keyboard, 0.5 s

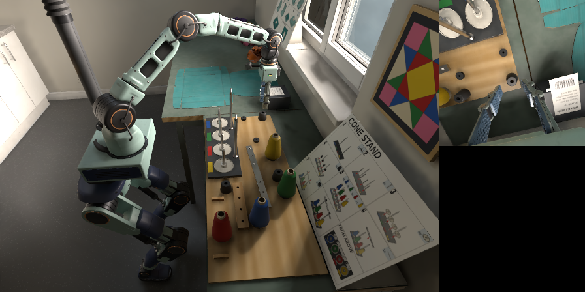R 187 618 979, -1 100 0, -6 0 100, 54. Base. Camera 727, -2 67 74, 100 3 0

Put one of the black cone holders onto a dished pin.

> f41 s1
